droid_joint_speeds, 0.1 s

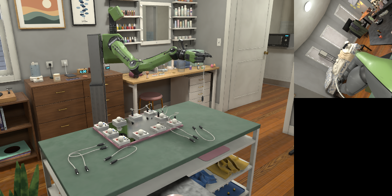R joints 37 56 70 -40 137, 630 -691 1240, 99 -17 -2, -17 -98 -13, 1, tips 14 34 125, 16 56 127, 6 45 65, -10 42 59. Torso joints 741. Base. Camera 121 -2065 1415, 9 95 -29, 99 -10 -2

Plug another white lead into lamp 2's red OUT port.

[-0.08, 0.11, 0.15, -0.29, -0.17, 1.00, 0.000, 0.000, 0.000, 0.000, 0.000, 0.000, 0.000, 0.000, 0.000, 0.000, 0.000, 0.000, 0.000, 0.000, 0.000, 0.00]
